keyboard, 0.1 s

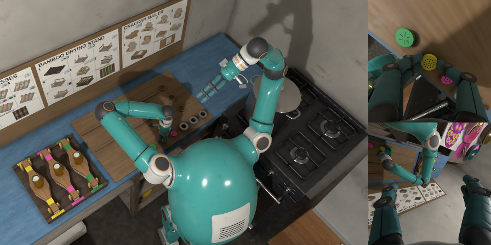R 210 964 777, -62 75 -25, -29 -51 -81, 126, tips 0 -75 146, 12 74 147, -12 74 147. L 98 1558 913, 0 100 -1, 10 1 100, 26, tips 0 22 145, 12 -21 146, -12 -21 146. Base. Camera 1600, 11 83 54, 99 -13 0

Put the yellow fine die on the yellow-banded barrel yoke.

L> a20 r8 s6 x14
